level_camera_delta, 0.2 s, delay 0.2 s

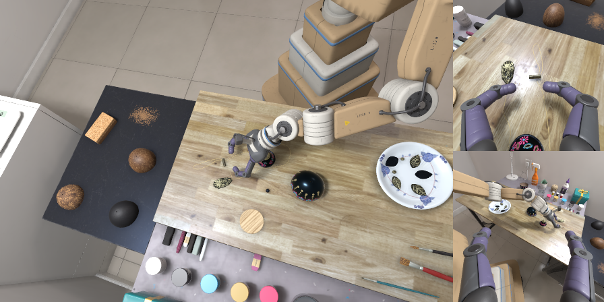R 38 479 611, 18 52 -84, -98 -2 -22, 126, tips 0 -74 146, 0 74 147. L -125 805 270, -73 67 -15, -20 0 98, 41, tips 0 31 131, 0 -27 131. Camera 839, -16 92 35, 99 17 0

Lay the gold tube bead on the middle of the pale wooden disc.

R500500500 L491502502500499500497t500497499i500499500
